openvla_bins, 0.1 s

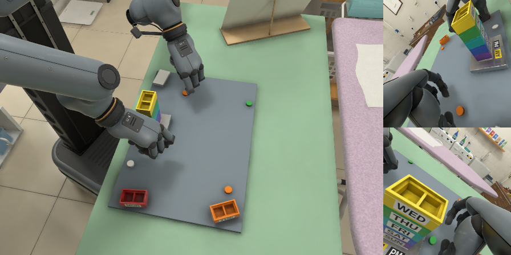R -97 45 705, 3 55 83, 96 23 -19, 15, tips 17 24 108, 26 69 109, 6 44 75, -13 40 67. L -12 -121 830, 11 51 85, -49 -72 50, 15, tips 17 -24 107, 26 -68 109, 6 -44 75, -13 -41 67. Base. Camera 674, -2 -55 -83

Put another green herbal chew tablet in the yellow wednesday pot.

129 130 130 120 120 117 41 128 128 128 128 128 128 128 128 128 128 128 128 128 128 128 128 128 128 40 128 128 128 128 128 128 128 128 128 128 128 128 128 128 128
